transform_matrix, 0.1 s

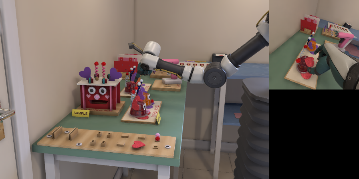R 625 -429 90, 41 -10 -90, -5 -99 9, 38, tips 15 10 124, 15 83 125, 6 44 74, -10 40 66, -22 40 59. Base. Camera 358 1029 434, 18 -95 -27, -98 -19 0
matrix: 0.909 -0.045 0.414 0.625 -0.002 -0.995 -0.105 -0.429 0.417 0.094 -0.904 0.090; gripper: 0.038; thumb: 0.015 0.010 0.124; index: 0.015 0.083 0.125; middle: 0.006 0.044 0.074; ring: -0.010 0.040 0.066; little: -0.022 0.040 0.059
base: 0.000 0.000 0.000

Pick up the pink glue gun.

matrix: 0.911 -0.006 0.413 0.611 0.041 -0.994 -0.105 -0.427 0.411 0.112 -0.905 0.123; gripper: 0.039; index: 0.015 0.084 0.125
